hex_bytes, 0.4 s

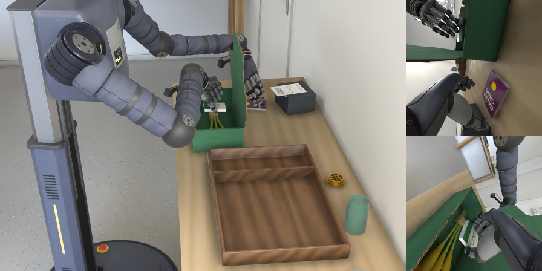R 20 892 1696, 46 88 11, -11 -7 99, 44, tips 14 16 124, 21 76 126, 4 73 125, -12 69 121, -28 71 109. L 194 940 1860, 60 76 -25, 30 7 95, 88, tips 15 4 125, 21 -98 125, 4 -98 125, -12 -99 122, -28 -98 106. Base. Camera 1786, -1 51 86, 100 2 0

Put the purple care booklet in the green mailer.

8C67DC9DC800800800B388008008008008008008008008008008008008008008008D781B8D17ED80681017A800800800800800800800800800800800800800800800800800800
